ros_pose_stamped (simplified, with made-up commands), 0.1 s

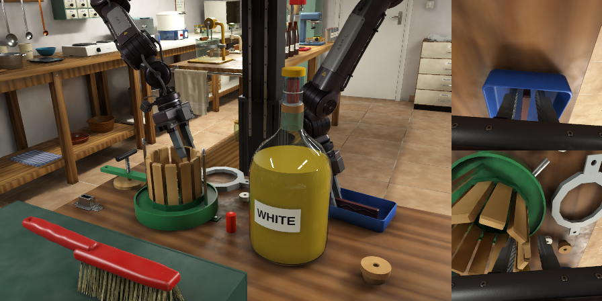R 412 2 143, 0 35 -94, -100 1 0, 32. L 291 370 21, 5 34 -94, -99 17 0, 27. Base. Camera 1215 558 511, -82 -45 -36, -47 88 -3
right_pose: {position: {x: 0.4123, y: 0.0024, z: 0.1434}, orientation: {x: -0.693, y: 0.699, z: 0.125, w: 0.127}}
right_gripper: {position: 0.0323}
left_pose: {position: {x: 0.2915, y: 0.3702, z: 0.0209}, orientation: {x: -0.635, y: 0.753, z: 0.114, w: 0.132}}
left_gripper: {position: 0.0265}
base: {forward: 0.0000, left: 0.0000, turn_left: 0.000}

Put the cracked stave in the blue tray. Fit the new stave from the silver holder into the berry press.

left_pose: {position: {x: 0.2914, y: 0.3703, z: 0.0209}, orientation: {x: -0.635, y: 0.753, z: 0.114, w: 0.132}}
left_gripper: {position: 0.0316}
base: {forward: 0.0000, left: -0.0001, turn_left: 0.000}
